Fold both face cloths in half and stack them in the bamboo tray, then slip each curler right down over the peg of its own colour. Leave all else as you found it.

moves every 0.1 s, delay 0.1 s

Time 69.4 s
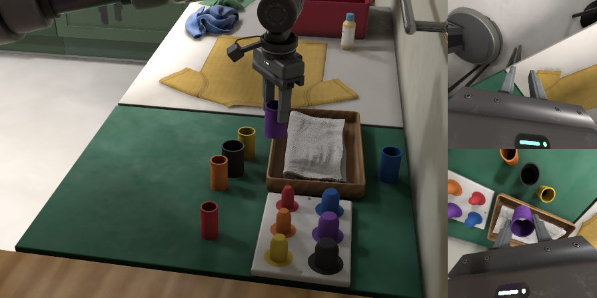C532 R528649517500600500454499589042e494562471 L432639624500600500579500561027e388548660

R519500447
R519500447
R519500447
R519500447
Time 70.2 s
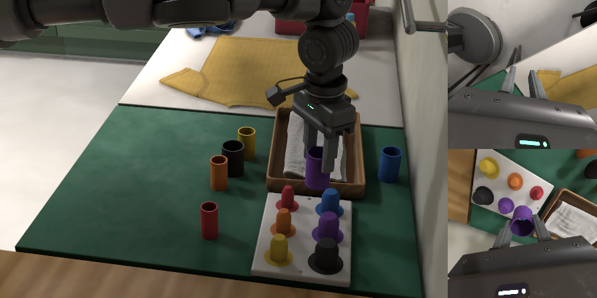C532 R543650473500600500454500589042e491563447 L432639624500600500579500561027e389548660

R510515472
R506511484
R502506494
hold
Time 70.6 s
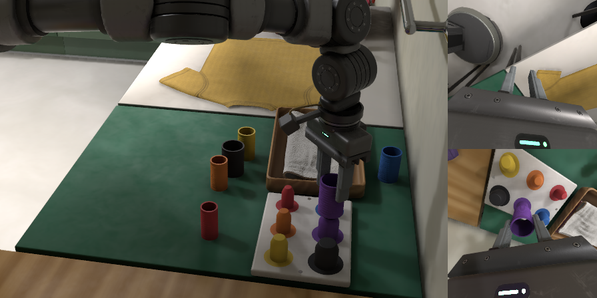C532 R547655462500600500454500589042e491567444 L432639624500600500579500561027e389548660

hold
hold
hold
R500504500
R499509501
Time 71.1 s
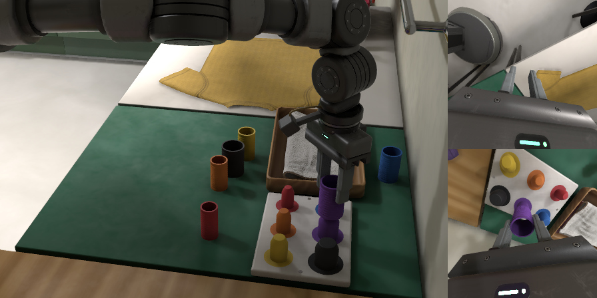C532 R547655463500600500454501589042e491567443 L432639624500600500579500561027e389548660

R499516501
R499520500
R500522500
R500521500
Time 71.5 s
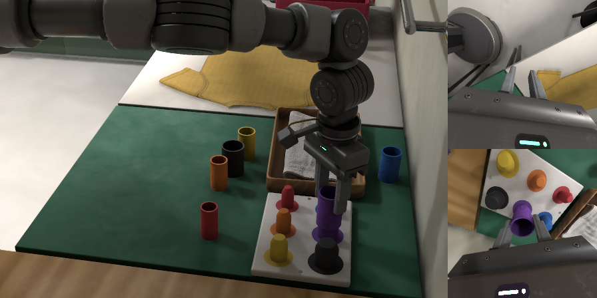C532 R546662463500600500454501589042e491571444 L432639624500600500579500561027e389548660

R500516500
R500510500
hold
hold
